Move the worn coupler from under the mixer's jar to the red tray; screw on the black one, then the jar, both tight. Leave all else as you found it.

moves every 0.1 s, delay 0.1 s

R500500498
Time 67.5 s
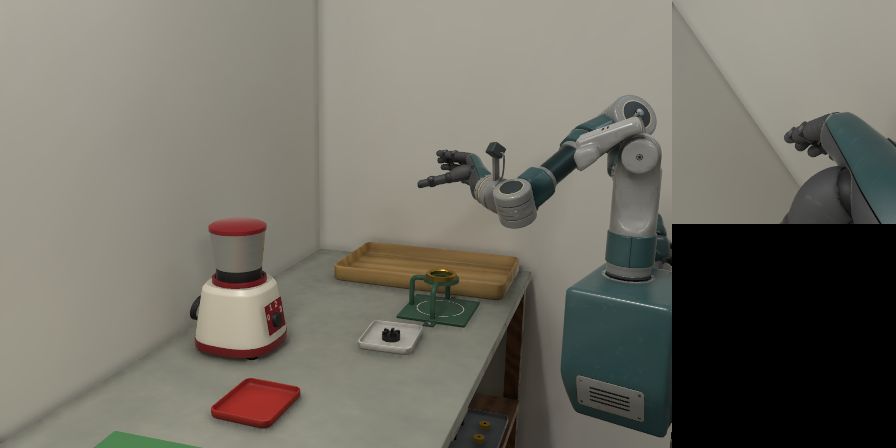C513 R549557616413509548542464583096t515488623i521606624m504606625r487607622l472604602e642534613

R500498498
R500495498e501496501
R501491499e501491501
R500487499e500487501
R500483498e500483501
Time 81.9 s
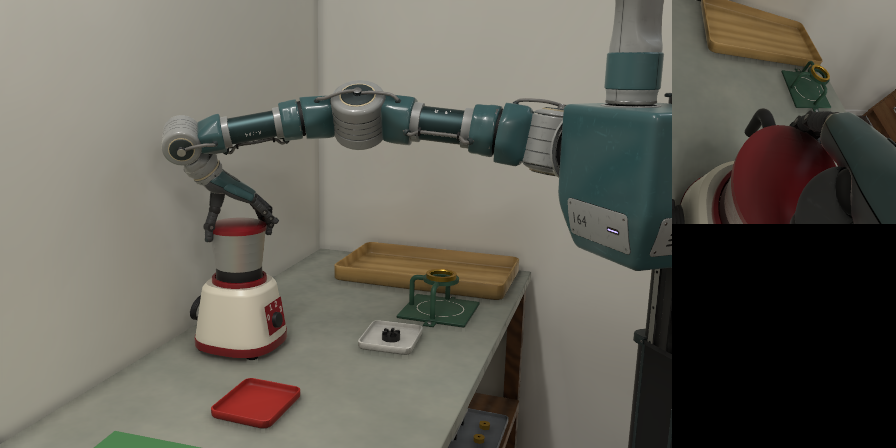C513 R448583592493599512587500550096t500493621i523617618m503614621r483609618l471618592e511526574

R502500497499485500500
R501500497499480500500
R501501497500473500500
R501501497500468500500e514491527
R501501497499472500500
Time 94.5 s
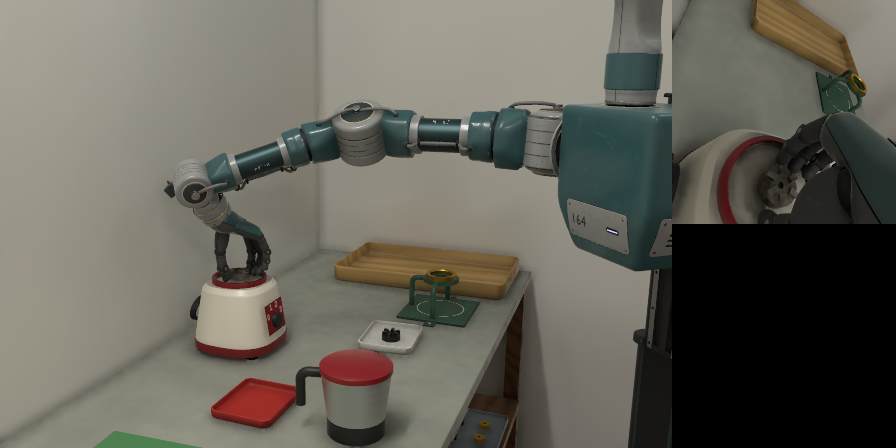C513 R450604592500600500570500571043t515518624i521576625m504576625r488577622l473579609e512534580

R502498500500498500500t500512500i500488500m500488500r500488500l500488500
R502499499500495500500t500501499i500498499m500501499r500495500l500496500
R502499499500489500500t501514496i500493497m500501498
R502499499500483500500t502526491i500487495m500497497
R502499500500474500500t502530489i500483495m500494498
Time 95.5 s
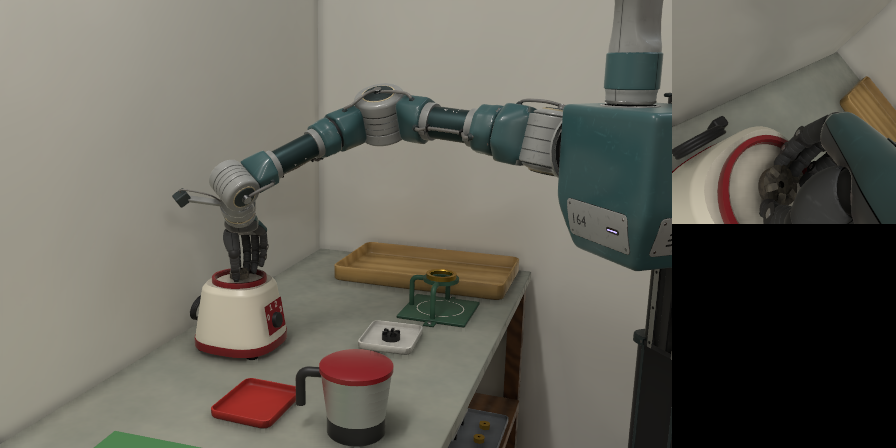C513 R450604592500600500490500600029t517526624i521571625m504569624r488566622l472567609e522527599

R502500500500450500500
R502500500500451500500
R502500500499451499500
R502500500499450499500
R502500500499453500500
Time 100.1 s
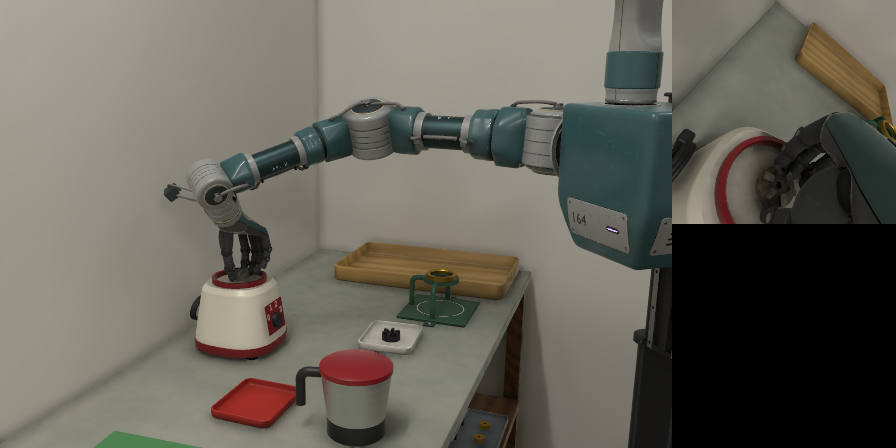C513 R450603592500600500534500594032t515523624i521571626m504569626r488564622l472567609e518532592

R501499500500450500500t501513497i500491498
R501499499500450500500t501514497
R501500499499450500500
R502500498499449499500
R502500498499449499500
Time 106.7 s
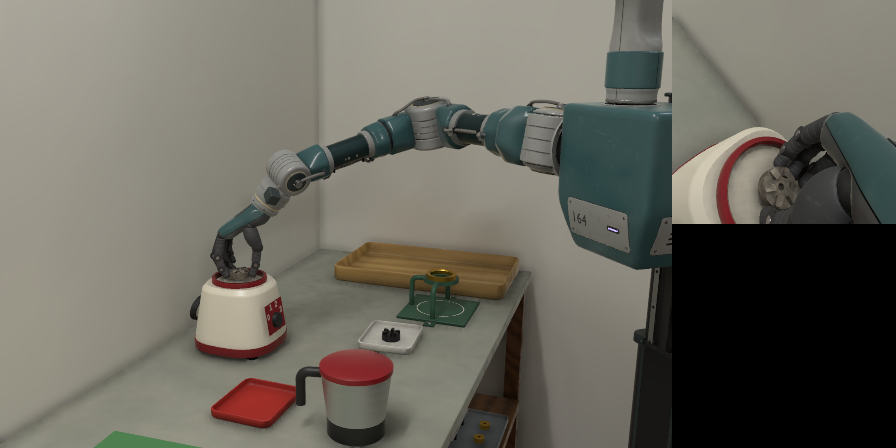C513 R450603592501600499401501510036t515521625i521572625m504571625r488565622l472567609e548534623

R501499499501548501500t500495500r500513500l500512500e473495481
R501499500501551500500i500504500
R500497500502551500500
R501499499502551500500
R502499499501551500500
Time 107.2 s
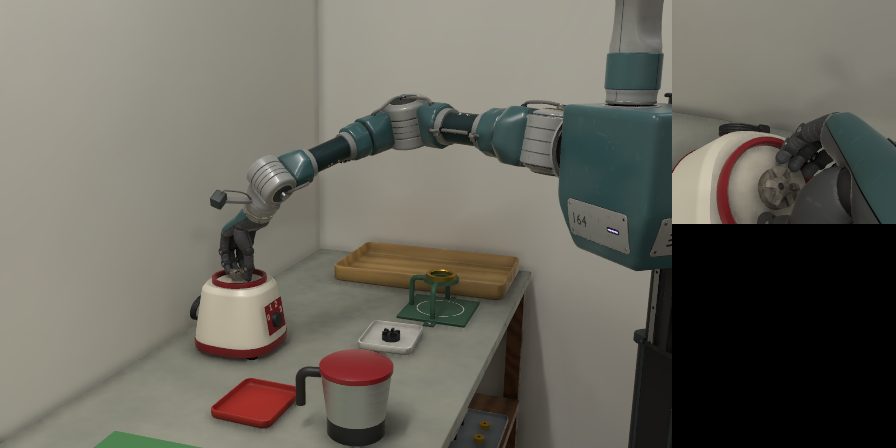C513 R450603592499600499445500583048t515515624i521578625m504578625r488579622l472580609e534532612

R503499499501551499500e466500460
R502498499501551499500
R501498499501548500500
R502499499500544500500
R503499499500535500500
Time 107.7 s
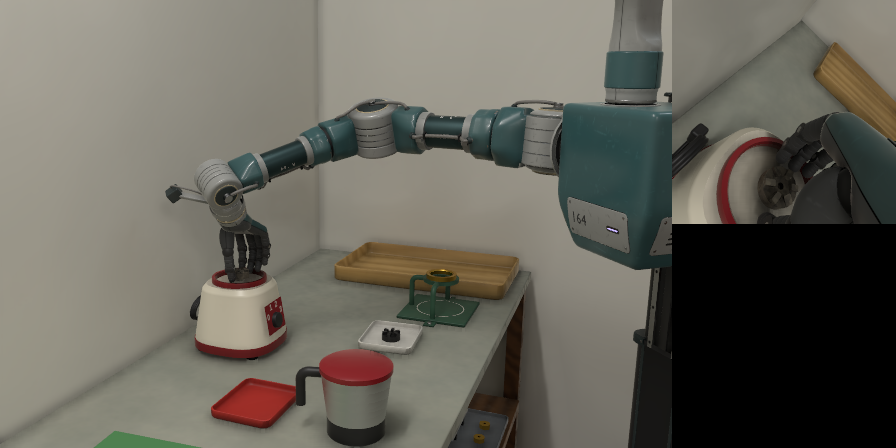C513 R450603592500600500535500594048t515515624i521578625m504578625r488579622l472581609e518534593

R503499499500525500500
R503499499500514500500
R502498499500505500500
R502499500501501500500
hold
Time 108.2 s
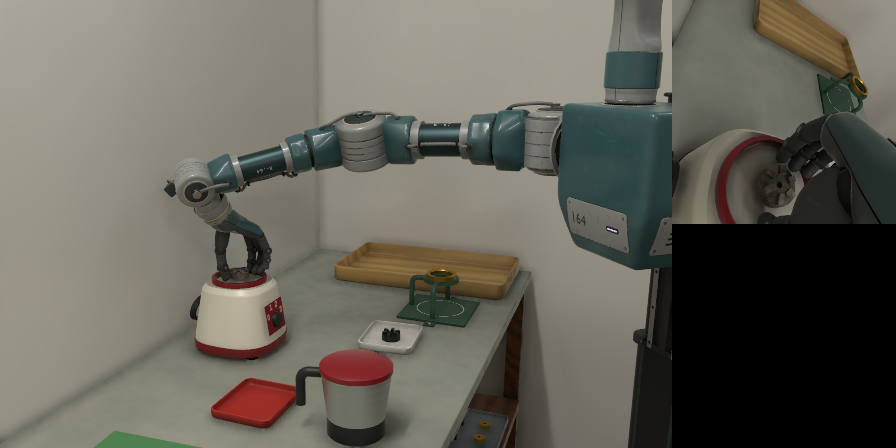C513 R450603592500600500569500572048t515515624i521578625m504578625r488579622l472581609e513538583

R502499499t500502500i500499500m500499500r500499500
R502499499500498500500t500508500i500493500m500494500r500493500l500494500
R502499499500496500500t500513500i500488500m500488500r500488500l500489500
R502499500500492500500t500512500i500488500m500488500r500487500l500489500
R502499499500486500500t500502500i499497500m500498500r500494500l500494500
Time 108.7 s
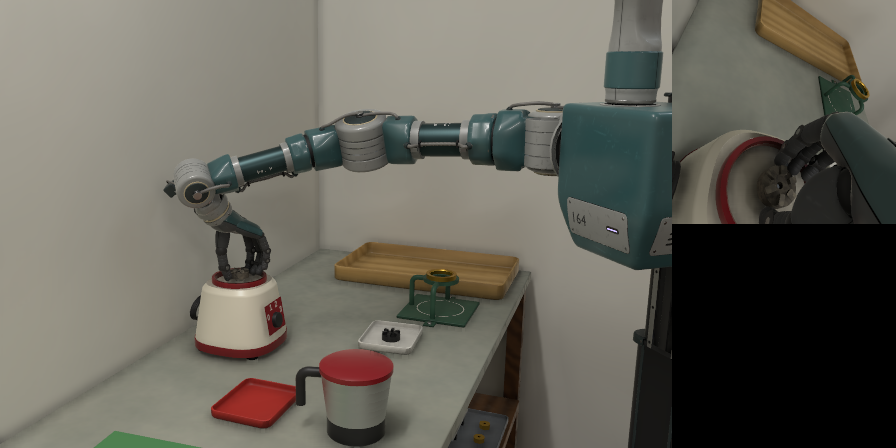C513 R450604592500600500567500574035t515522625i522572626m504572625r487573622l472574609e513538583

R502499499499474500500t501506498i499497498m500503499
R501499499499462500500t501513497i499495498m500501499
R502499500500454500500t501515496i500492498m500498499
R502499500500451500500t500513496e524488534
R502499500499450499500t501515496i500489498m500495499r500498500l500498500
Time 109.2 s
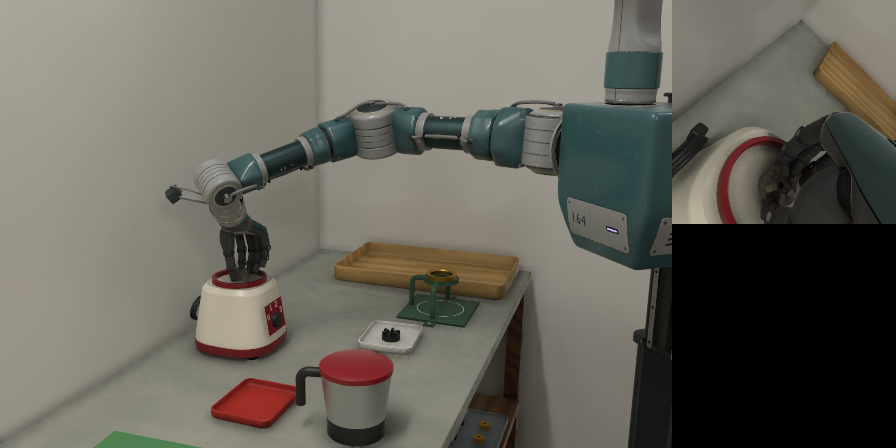C513 R450603592500600500518500598031t515524624i521571625m504571625r487567622l472569610e520533597

R502499500499449499500
R501499500499449500500t500515497
R502499500499450500500
R502499500499450500500
R501500500499450500500
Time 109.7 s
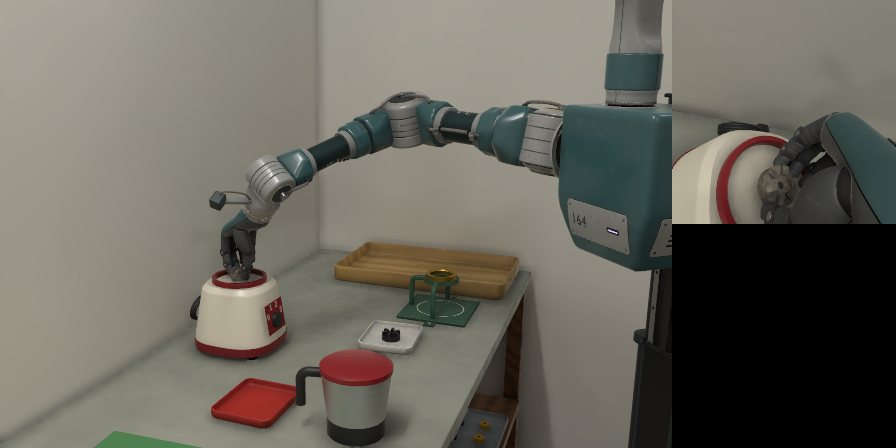C513 R450603592501600500430500572030t515525624i521571626m504570625r487565622l472567610e537531615

R501500500499453500500
R502500500499458500500
R502500501499466500500
R501500501499474500500
R501500500500484500500
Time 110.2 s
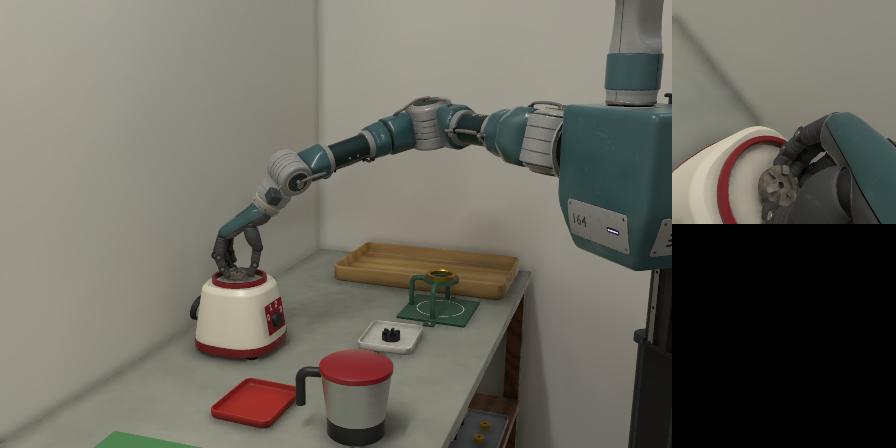C513 R450603592500600501400500498030t515525624i521571626m504570625r487565622l472567610e549534624

R501499500
R501499500499499500500t501512497i499491498m500497499
Rt500510497i499492498
R501500500500500500500
hold
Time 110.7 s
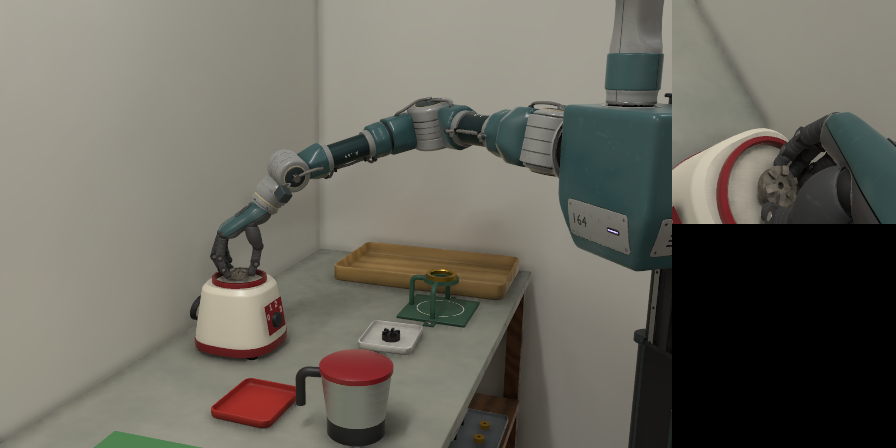C513 R450603592500600500401500484031t515524624i521570625m504570625r487565622l472567610e550534624

R502499500500501500500t500506499i500496500m500499500
R502499500500503500500t500501500i500501500m500501500
R502499500500508500500t500499500i500501500m500501500r500501500l500501500e497497497
R501500499500513500500t500499500i500501500m500502500r500502500l500502500
R501500498501522500500t500498500i500502500m500502500r500503500l500503500
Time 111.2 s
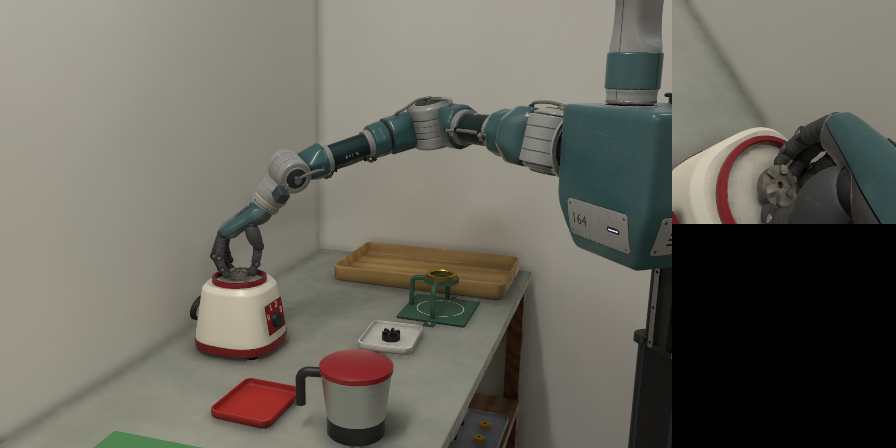C513 R450603592500600500400500492034t514522624i521572626m504570625r487565622l472567610e550534624

R502499498501533500500t500497500i500503500m500503500r500504500l500504500
R501498498501541500500t500493500i500507500m500507500r500510500l500511500
R501499498500547501500i500504500m500506500r500510500l500511500
R500499498501550501500t501496500r500508499
R500499499501551500500
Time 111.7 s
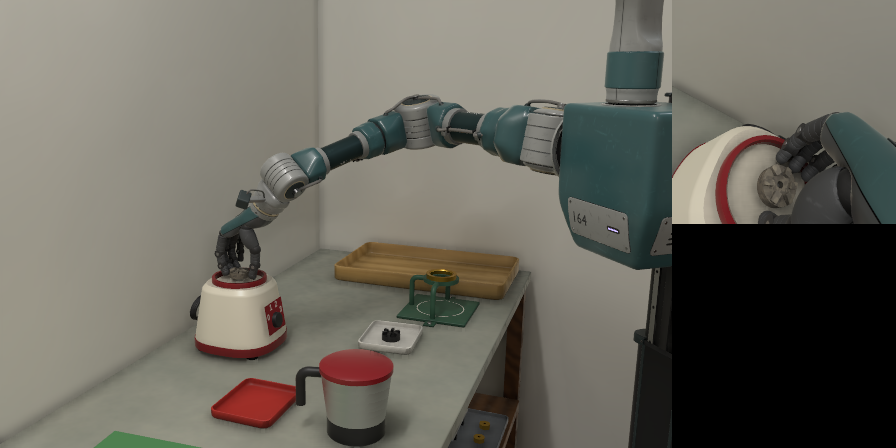C513 R450603592500600500419500558047t514516624i521578626m504578625r487576622l472579610e543533619

R501499499501551500500r500502500
R502499498501551500500
R502499498501551500500e465501461
R502499498500551500500
R501498498500549500500
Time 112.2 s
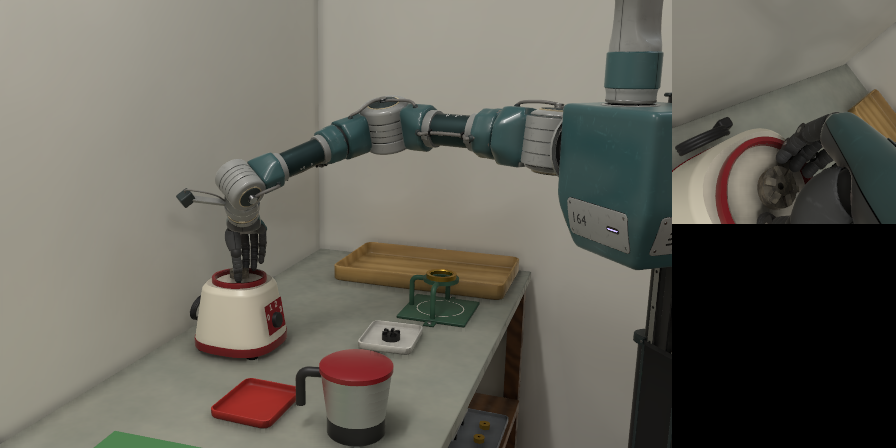C513 R450604592500600500501500600048t515515624i521578626m504578625r487579622l472581610e525533603

R502499498500546500500
R502499498501539500500
R502499499501529500500
R502499499500518500500
R503499499500508500500
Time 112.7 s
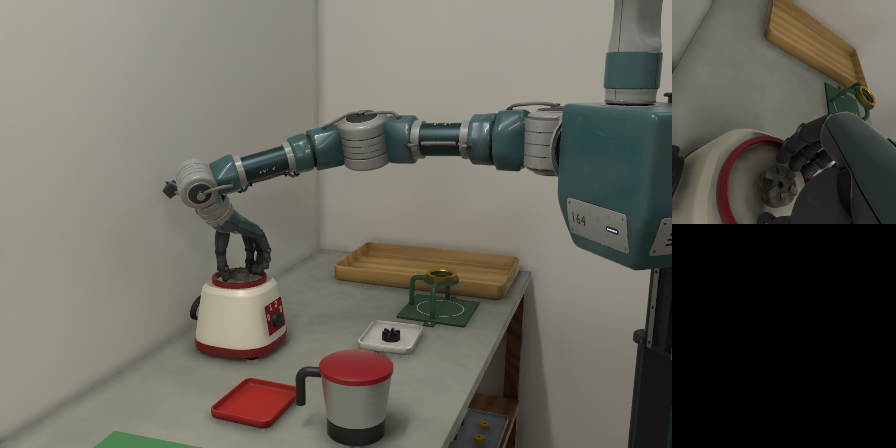C513 R450603592500600500566500575048t515515624i521578626m504578625r487579622l472581610e514538585

R503500499500502500500
hold
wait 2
Rt500502500i500498500m500499500r500498500
R502498499500499500500t500508500i500492500m500493500r500493500l500494500
R502498500500496500500t500512500i500487500m500488500r500488500l500489500
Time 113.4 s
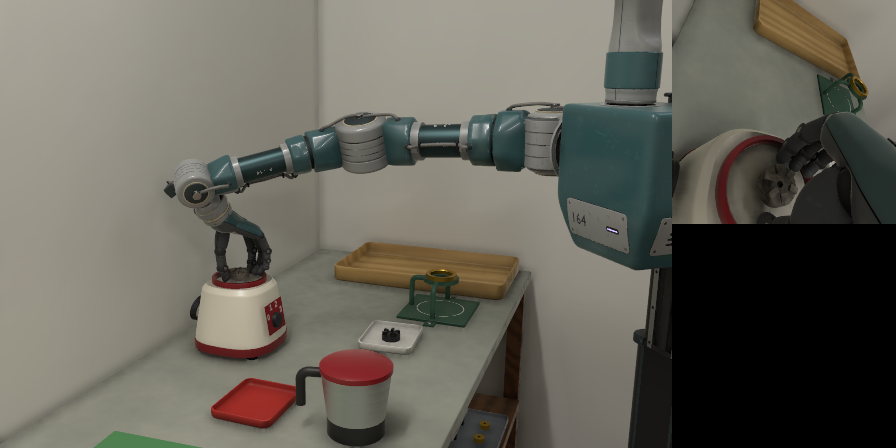C513 R450604592500600500569500572048t515515624i521578626m504578625r487579622l472581610e513539583

R502499500500491500500t500511500i500487500m500488500r500487500l500489500
R502499499500484500500i500500499m500490500r500494500l500490500
R501499499500473500500t500504499i499496499m501502500r500497500l501496500
R501500499500461500500t500510497i499493498m501502499
R501500500499454500500t500511497i500491498m501500498e522486533
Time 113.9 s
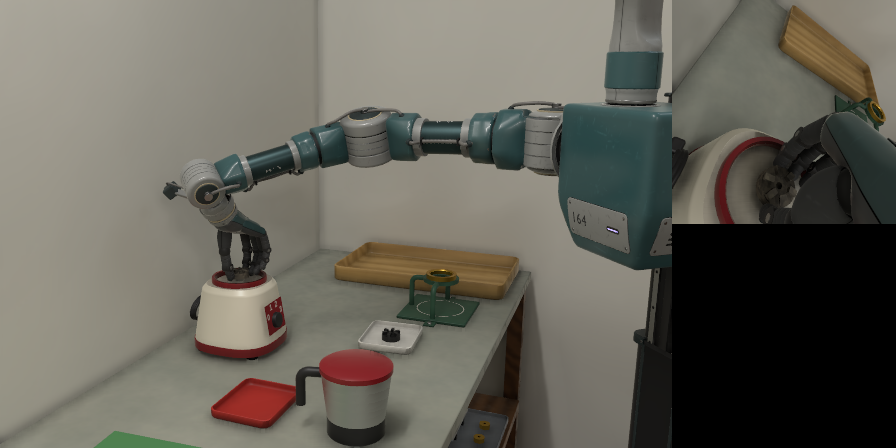C513 R450603592500600500548499588032t515523625i521571626m503569626r487565622l472566610e516536589

R501500500499451500500t501511497m500497498
R502499499500450500500t502513497i500490498
R502499499500450500500t502514497m500497499
R501500499499450499500t502515497i499489498m500496500
R501500499499449499500r500498500l500499500
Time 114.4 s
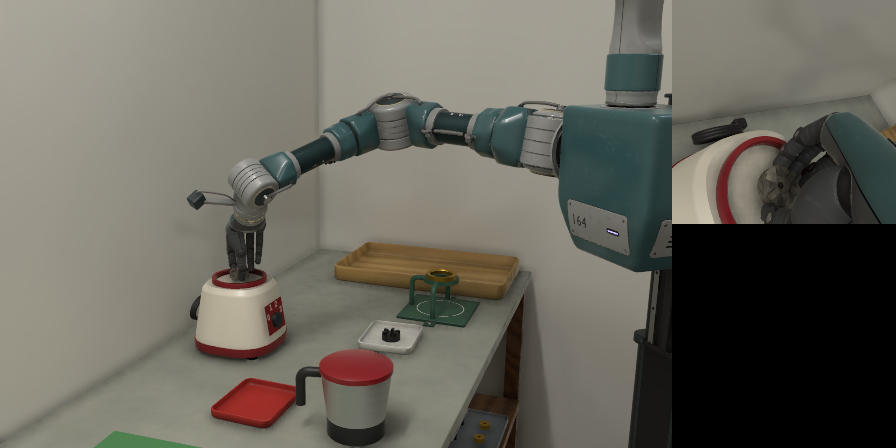C513 R450603592500600501460499592031t515524624i522570626m504570625r487565622l473566610e530531609

R502500499499449500500
R502500499499450500500
R502500500499454500500
R501500500499459500500
R501500499499467500500e508500504
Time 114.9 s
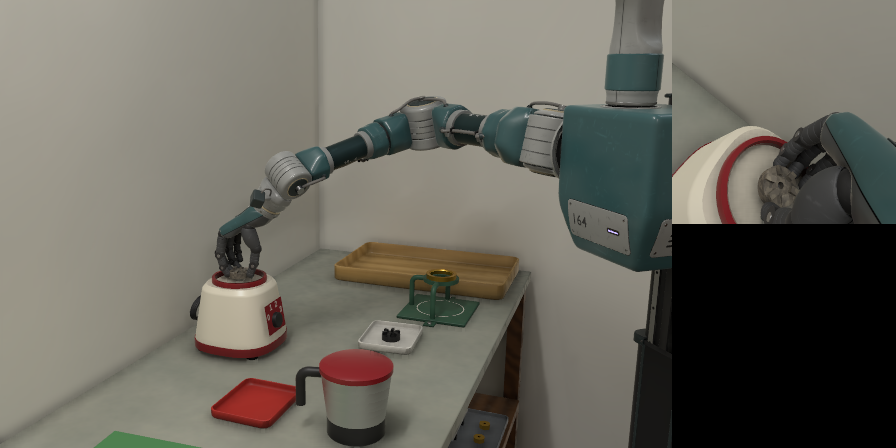C513 R450603592500600501403500523031t515524624i521570626m503570625r487563622l473566610e547534622

R501500499499475500500
R501500499500485500500
R502500499500494500500
hold
hold
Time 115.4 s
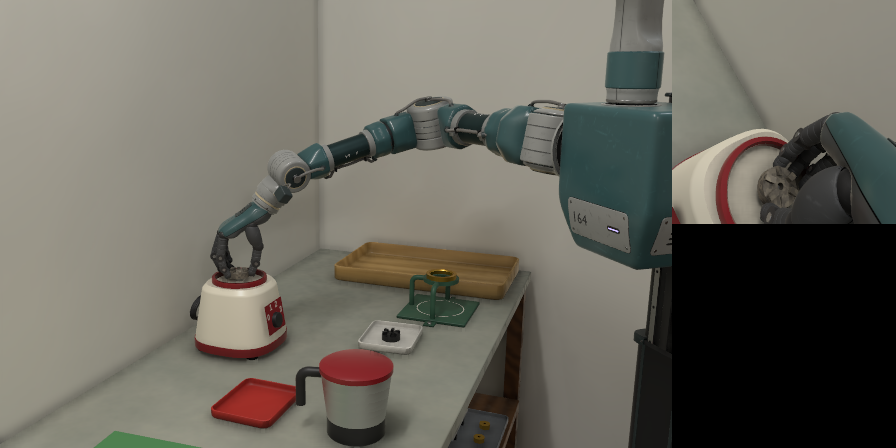C513 R450603592499600500401499483031t515523624i521569626m503569625r487563622l473566610e550534624

R502500499500502500500t501511498i500493498
R501500499500505500500t500503500i500498500m500499500
R502500499500511499500t500499500i500501500m500501500r500501500l500501500
R502500499501517499500t501499500i500502500m500502500r500502500l500502500
R502500499501528500500t501498500i500502500m500502500r500503500l500503500
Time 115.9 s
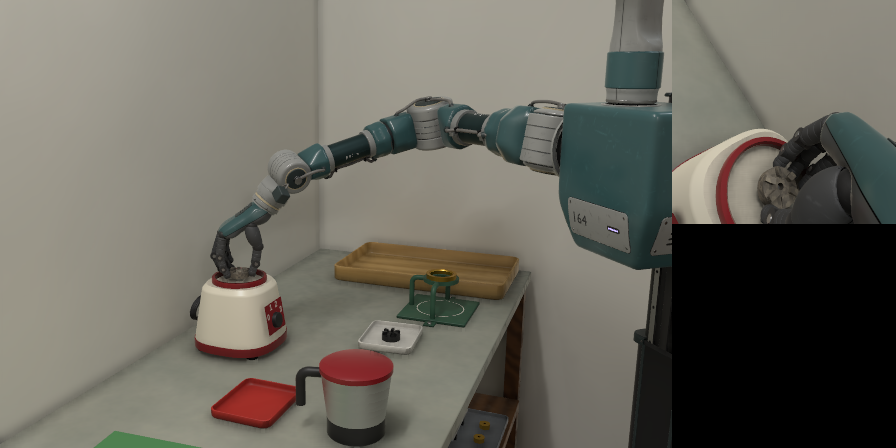C513 R450603592500600500400500492033t514522625i521570626m503570626r487563622l473566610e550534624

R501499499501538501500t501498500i500502500m500502500r500503500l500503500
R501499499500544501500t500494500i499506500m500506500r500508500l500508500
R500499499500548501500t500494500i499507500m500507500r500513500l500513500
R500498499501551500500
R500498499501551500500i500501500
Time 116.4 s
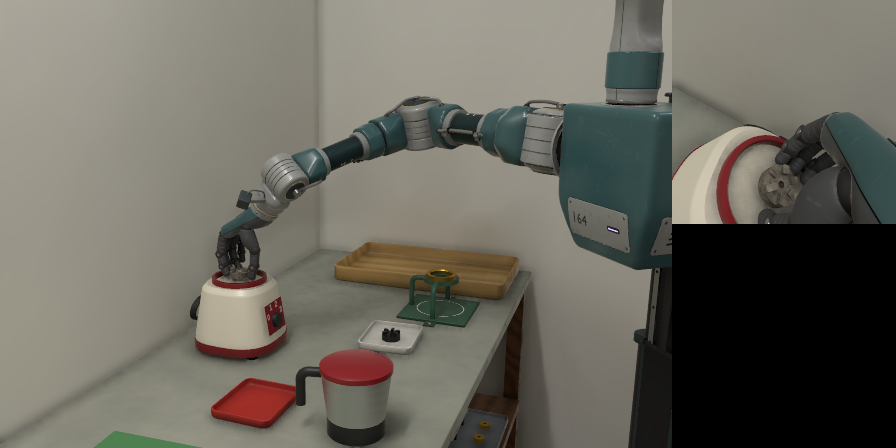C513 R450603592499600499419500558045t515517625i521577626m503577626r487573622l473576610e541533618

R501498499501551500500m501500500
R502499499501551500500e465500463
R501499498501551500500i500500499
R501498499500550500500i500500499e469504459
R502498499500548500500
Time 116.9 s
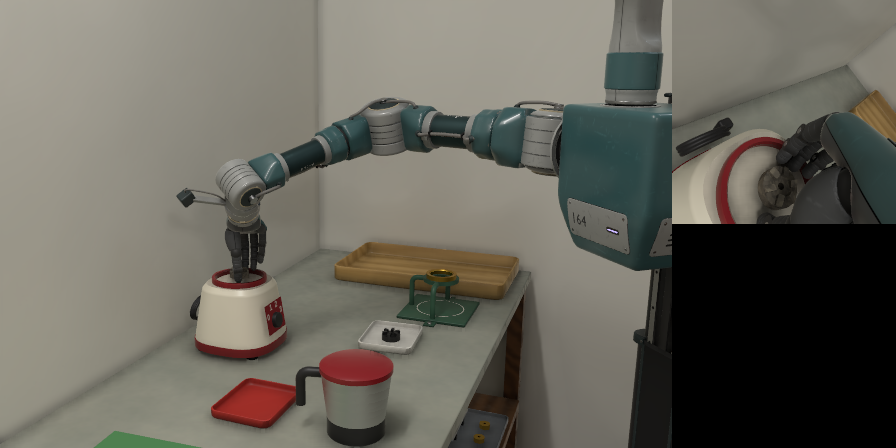C513 R450603592499600500500500600049t515515625i521578626m504578626r487579622l473581610e523534601

R502498499500544500500
R502499498500534500500
R502499498500524500500
R502499499500513500500
R503499499
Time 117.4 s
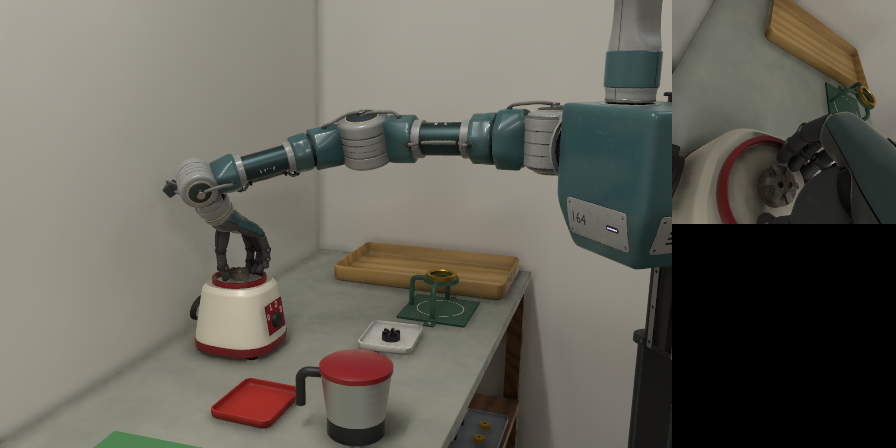C513 R450603592500600500566500575049t515515625i521579625m504578626r487579622l473581610e514538584

hold
hold
hold
hold
R501499500
R501499500
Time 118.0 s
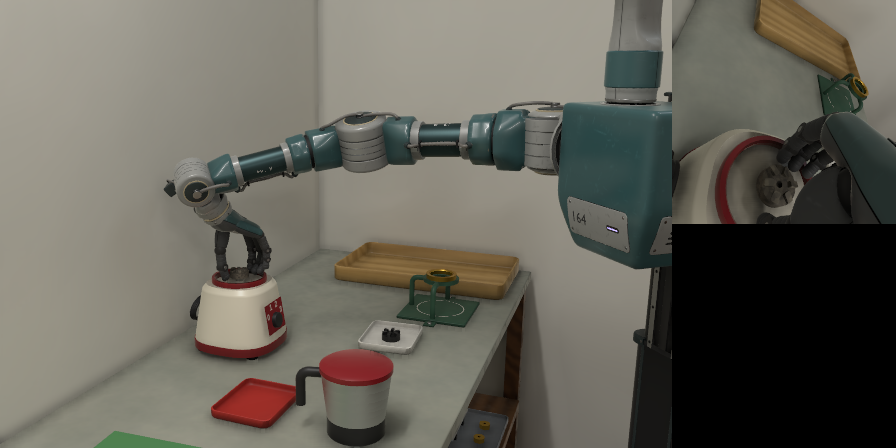C513 R450603591500600500569500573049t515515625i521579625m504578626r487579622l473581610e513538583

hold
hold
Rt500505500i500496500m500495500r500495500l500498500
R502499499500498500500t500510500i500490500m500489500r500489500l500492500
R502499499500494500500t500512500i500488500m500487500r500487500l500490500
R502499499500488500500t500511500i500488500m500489500r500492500l500490500
